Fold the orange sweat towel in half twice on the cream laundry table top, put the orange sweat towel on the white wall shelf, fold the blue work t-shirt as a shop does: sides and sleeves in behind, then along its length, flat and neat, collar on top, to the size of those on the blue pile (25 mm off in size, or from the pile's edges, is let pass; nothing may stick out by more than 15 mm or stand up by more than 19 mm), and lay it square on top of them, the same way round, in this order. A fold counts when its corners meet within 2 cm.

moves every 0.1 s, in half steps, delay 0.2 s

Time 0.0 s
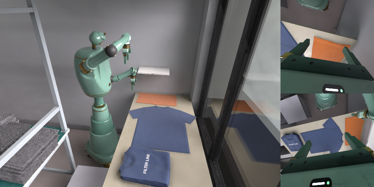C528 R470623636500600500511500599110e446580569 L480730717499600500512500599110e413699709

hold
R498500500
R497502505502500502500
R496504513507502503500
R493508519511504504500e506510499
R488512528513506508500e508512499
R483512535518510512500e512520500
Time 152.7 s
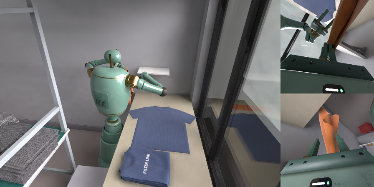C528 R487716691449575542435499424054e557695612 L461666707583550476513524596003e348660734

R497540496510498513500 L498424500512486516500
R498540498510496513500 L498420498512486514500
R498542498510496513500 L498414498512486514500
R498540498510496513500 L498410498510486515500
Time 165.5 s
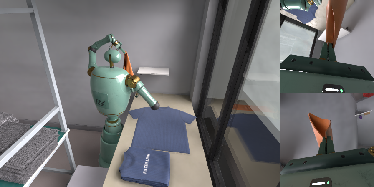C528 R466721694428524565433500426003e539719595 L460620707566574510485500599003e365615724

hold
hold
hold
hold
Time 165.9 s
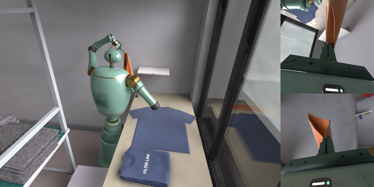C528 R466721694428524565433500426003e539719595 L460620707566574510485500599003e365615724

hold
hold
hold
hold
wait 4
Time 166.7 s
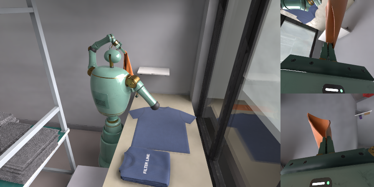C528 R466721694428524565433500426003e539719595 L460620707566574510485500599003e365615724

hold
hold
hold
hold
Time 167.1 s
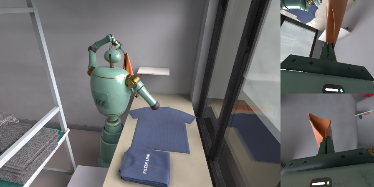C528 R466721694428524565433500426003e539719595 L460620707566574510485500599003e365615724

R510496503499500496500 L504500497502498502500
R523490507499498490500 L506502497503500504500
R540486510498496486500e529476516 L511506494503500506500
R551482515497496482500 L513508494505500507500
R563480517497496478500 L515512492505500509500
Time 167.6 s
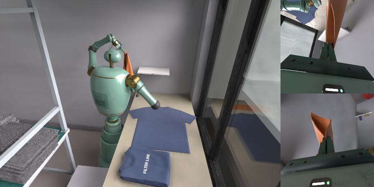C528 R469720695429528564434503425003e543715597 L461621707565576511485499599003e367614724

R571478518497496476500 L517514489506502511500
R575478513496496474500 L519518489508502513500
R576480509498496474500 L519518489508502511500
R578482505498496474500 L519520489508502511500
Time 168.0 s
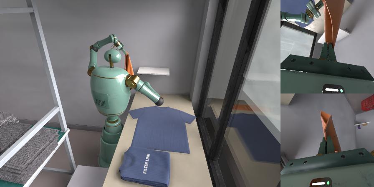C528 R486715699433543561438512423003e552704601 L466624705558581514487493599003e373611722

R577484499496494474500 L517522489508502511500
R578486495496494474500 L517524489506500511500
R577488491497496476500 L519526489505500509500
R577490489497498478500 L519530489505502509500
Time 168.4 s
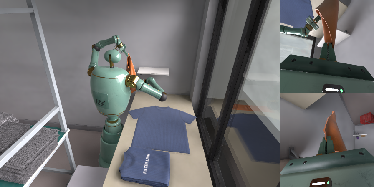C528 R501712699439555558443521420003e558693600 L469629703552584517488487599003e380609721

R579490486497496478500 L516532488505502509500
R581492486497496478500 L516536488507500509500
R581492484497496478500 L517538489507502509500
R581492484497496478500 L517540489505502509500
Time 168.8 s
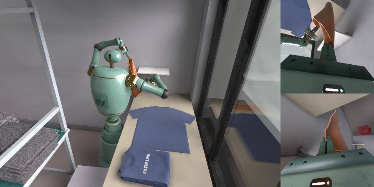C528 R518710697448565555449528418003e561685596 L473635701546587520490483598003e386608719

R581492484497496478500 L517540489505500509500
R581492484497496478500 L517542489505500509500
R581490484497496478500 L515542490506502511500
R581488486497498478500 L515544490508502511500
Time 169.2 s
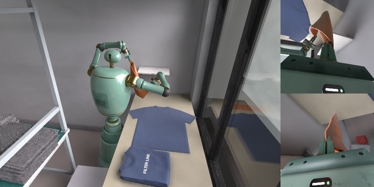C528 R536709693457574552457533416003e562679593 L477644698539589523492478597003e393608718

R583488484497498478500 L517544491508502511500
R583488484499496480500 L519546489506502511500
R582488482499496480500 L519548489506502513500
R582486482497498480500 L519550491508502513500
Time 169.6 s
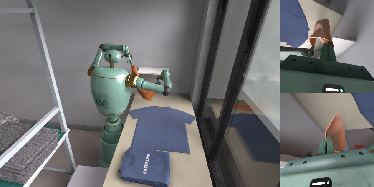C528 R554706690468581549465537414003e562676593 L481654696532591527495473596003e401609717

R582486482497498480500 L517552491508500511500
R579486485497496480500 L515554492508500511500
R577486485497496480500 L511556492508502511500
R573486485497498478500 L507560495508502513500
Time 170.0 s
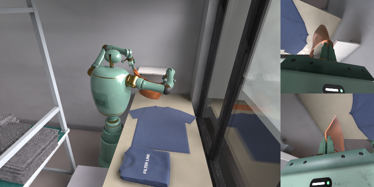C528 R572704686478586547472540413003e563675594 L485666694524592531499468595003e411611714

R571486486497498478500 L505564495508502513500
R569486486497498478500 L503568495508502515500
R565486489497496478500 L501572496508502515500
R555486490497496478500 L499568496508502513500
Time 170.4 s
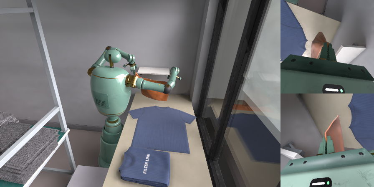C528 R588701683490589544481542411003e564674597 L487680693515592536503463593003e420616711

R545488491497498480500 L498562498508502511500
R533490493500500484500 L496548499505502509500
R523492495501500490500 L496532499503500508500e518520499
R514496496499500494500 L496516499
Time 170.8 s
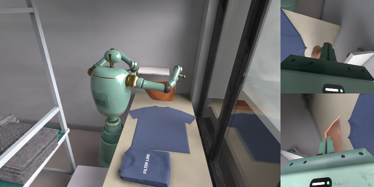C528 R600698681502591542489542410003e564674600 L487694693507591541508458590003e427621709

hold
hold
hold
hold
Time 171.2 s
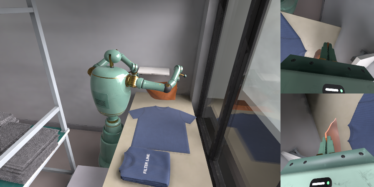C528 R602698681504591542490542410003e564674600 L487698692505591542509458590003e429623709

hold
hold
hold
hold
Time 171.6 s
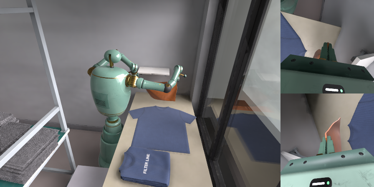C528 R602698681504591542490542410003e564674600 L487698692505591542509458590003e429623709

hold
hold
hold
hold
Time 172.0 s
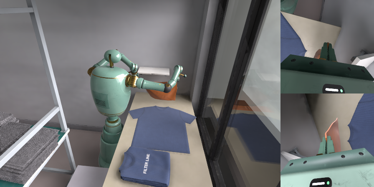C528 R602698681504591542490542410003e564674600 L487698692505591542509458590003e429623709

hold
hold
hold
hold
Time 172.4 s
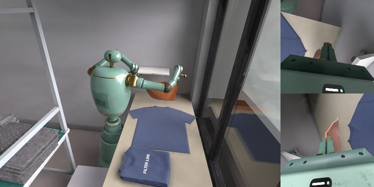C528 R602698681504591542490542410003e564674600 L487698692505591542509458590003e429623709

hold
hold
hold
hold
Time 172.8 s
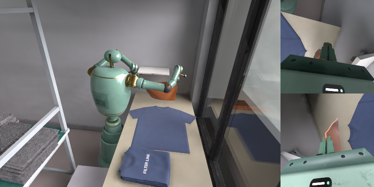C528 R602698681504591542490542410003e564674600 L487698692505591542509458590003e429623709

hold
hold
hold
hold
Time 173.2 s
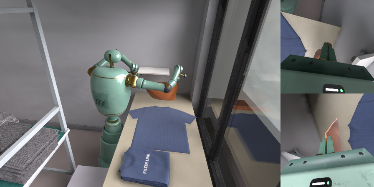C528 R602698681504591542490542410003e564674600 L487698692505591542509458590003e429623709

hold
R502492500501496496500 L498498500500500500500
R502486500501494490500 L500498500497502496500
R502476498502490484500 L502500498495502493500
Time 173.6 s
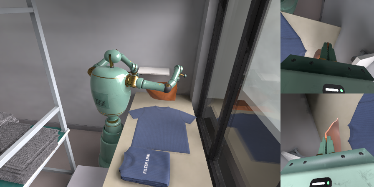C528 R602698681504591542491542410003e564674600 L487698692505591542509458590003e429623709

R500470498503486479500 L504500497495502491500
R500462498502484475500 L506502497494504489500
R499456496502482471500 L509502495492504487500
R498454498504480469500 L512504496492504485500
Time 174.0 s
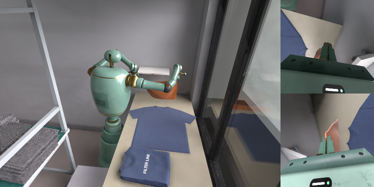C528 R602693681512589544504544410003e564672598 L489698692512591539509460591003e427625713

R496452499504480469500 L511506494492506485500
R494450499502480471500 L511504494492506485500
R492448499502480471500 L513504494492504485500
R490448497504478471500 L513506494492504485500
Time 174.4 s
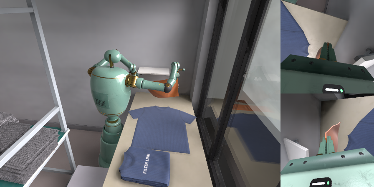C528 R602683680524584548526542413003e564670595 L492700691523592533508465593003e424628717

R490446497504478471500 L515508494491506483500
R488446498502480471500 L515508494491506483500
R488444500504480471500 L515508494490504485500
R484442500504480471500 L517510493489504483500
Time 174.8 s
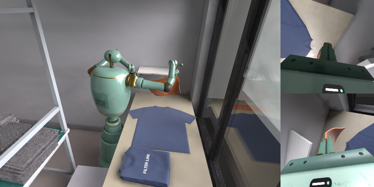C528 R600671680534577554548535420003e563667591 L495701690534590526508469595003e422634722

R481440497504480471500 L519510491491506481500
R475436496502480471500 L519512491491506481500
R469432496502480471500 L519514489489506481500
R463430497504480471500 L521518491489506481500
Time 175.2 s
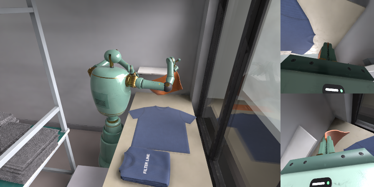C528 R597659680541568561566525429003e563665589 L499704688546587519508475597003e421641726

R457428498504480471500 L523518491489508481500
R453428499504478471500 L523518489489508479500
R450432501502478471500 L521518489489506479500
R450438503502480471500 L521516489489506481500
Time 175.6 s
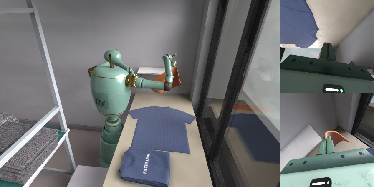C528 R588644679545557569579510440003e563663590 L504708686558581509510482598003e419652729

R448442506504482471500 L521514491489506481500
R444448506502484475500 L521514491489506481500
R438450507501486482500 L521512491491506483500
R434454508502488484500 L519512493491504483500
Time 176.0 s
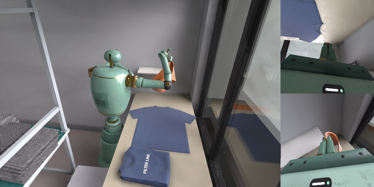C528 R577631680545546576588493452003e564662596 L509711684569572501512488599003e416663731

R430456508502488484500 L519512493489504483500
R425458509502488486500 L519510493489506483500
R421460510502488486500 L517510493492506485500
R417462510502488484500 L517510493492506485500
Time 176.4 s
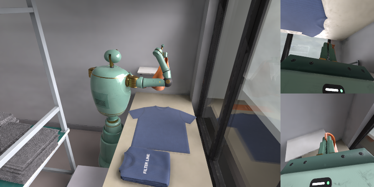C528 R563621682544540581590483460003e565656605 L514714682578563493514493599003e414673731

R412464509502488484500 L517508493492504485500
R416470508502490486500 L515506494492504485500
R426476509500490488500 L513506494492504487500
R444482506501492492500 L510504497495504491500
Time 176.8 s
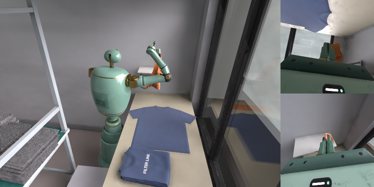C528 R545613684541534585590473467003e564647613 L518716681584553487517497598003e412682730

R460486504501494494500 L508504497497502494500
R478492501
L500500498
hold
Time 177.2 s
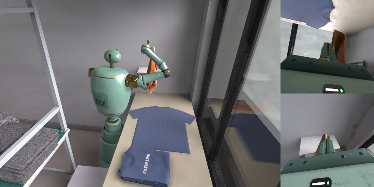C528 R534610685539531587590467471003e562641617 L520717680587547483519499598003e412686729

hold
hold
hold
hold
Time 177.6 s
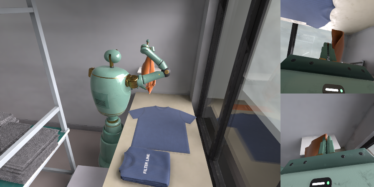C528 R534609685539531587590468471003e562641617 L520717680587547483519499598003e412686729

hold
hold
hold
hold
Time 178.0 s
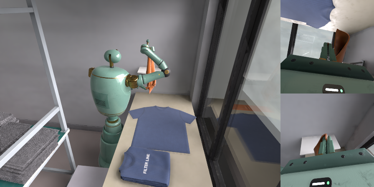C528 R534609685539531587590468471003e562641617 L520717680587547483519499598003e412686729

hold
hold
hold
hold
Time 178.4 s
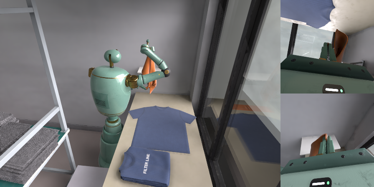C528 R534609685539531587590468471003e562641617 L520717680587547483519499598003e412686729

hold
hold
hold
hold
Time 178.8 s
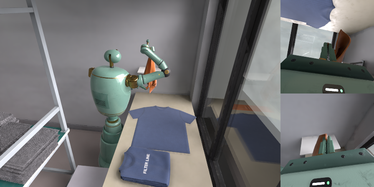C528 R534609685539531587590468471003e562641617 L520717680587547483519499598003e412686729

hold
hold
hold
hold
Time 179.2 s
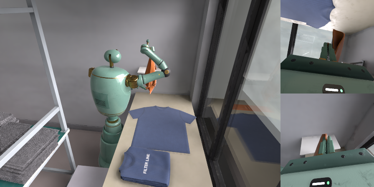C528 R534609685539531587590468471003e562641617 L520717680587547483519499598003e412686729

hold
hold
hold
hold
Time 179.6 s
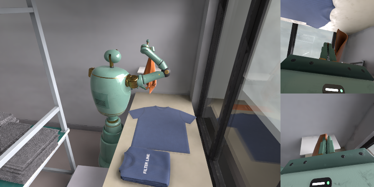C528 R534609685539531587590468471003e562641617 L520717680587547483519499598003e412686729

hold
hold
hold
hold
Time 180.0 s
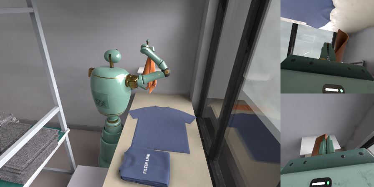C528 R534609685539531587590468471003e562641617 L520717680587547483519499598003e412686729

hold
hold
hold
hold
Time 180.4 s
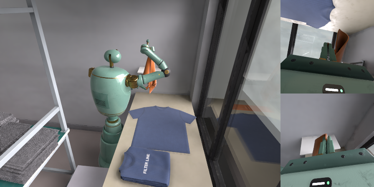C528 R534609685539531587590468471003e562641617 L520717680587547483519499598003e412686729

hold
L500500500498500500540
L500500500498500500540
L500500500500500500540
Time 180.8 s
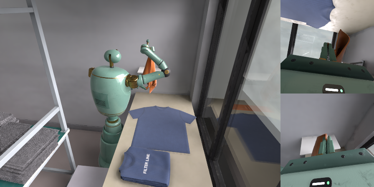C528 R534609685539531587590468471003e562641617 L520717680587547483519500598003e412686729

L498498498500500500519
L498498498
hold
L500500500
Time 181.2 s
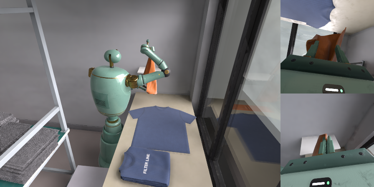C528 R534609685539531587590468471003e562641617 L520717680587547483519500598055e411686729

hold
hold
hold
hold
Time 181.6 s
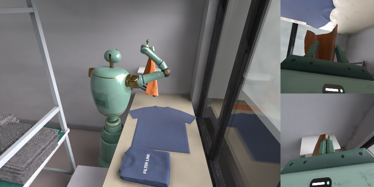C528 R534609685539531587590468471003e562641617 L520717680587547483519500598055e411686729

L490498499500500498500
L480498501499498496503
L468498505499496496500
L458496504499496494504
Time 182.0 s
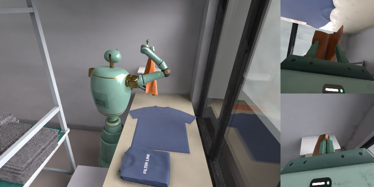C528 R534609685539531587590468471003e562641617 L518717680587546483519500598055e409688730

L450496503499494492500
L444498506499492492500
L446498506499494492500
L454498505499496492500
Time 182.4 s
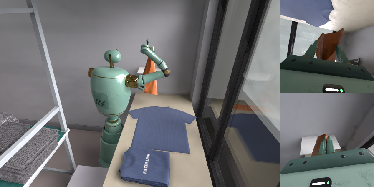C528 R534609685539531587590468471003e562641617 L509716681590542487515500599059e398694731

L466498503499496494500
L478498501
L488498500500498498500
hold
